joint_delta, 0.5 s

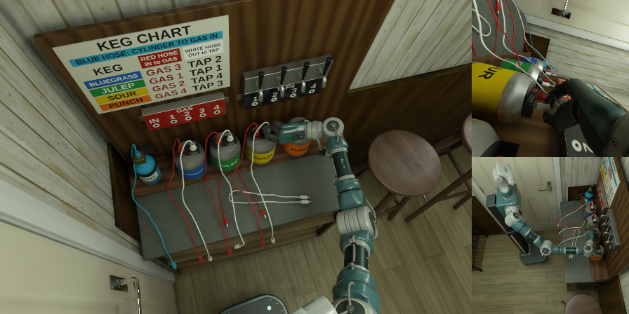R joints 45 36 -16 50 -68 76 29, 703 -267 1039, 83 39 -39, -36 92 16, 16, tips 15 32 123, 23 63 125, 6 63 125, -10 43 56, -22 42 51. Torso joints 794. Base. Camera 185 48 2057, 40 -14 -91, -34 -94 0

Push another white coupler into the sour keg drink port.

R649479416334469617641504t500498501i500502501m500502500r500497508l500499504 B500500500
